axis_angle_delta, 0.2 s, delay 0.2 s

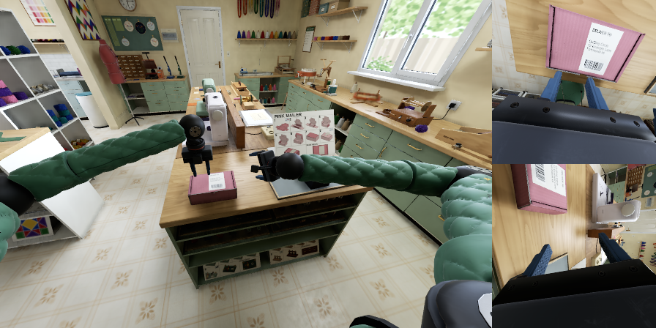R 681 -201 190, 80 28 -53, 50 17 85, 90. L 720 27 167, 1 0 -100, -5 -100 0, 46. Base. Head -14 36. Camera 148 -25 616, 78 -19 -60, -24 -97 0

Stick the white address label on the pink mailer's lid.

right position: 0.0 0.1 0.0
left position: -0.2 9.8 3.1; rotation: 0.23 0.97 -0.03 0.5; gripper: 9.0
base: 0.0 0.0 0.0
head: 0.0 -0.2
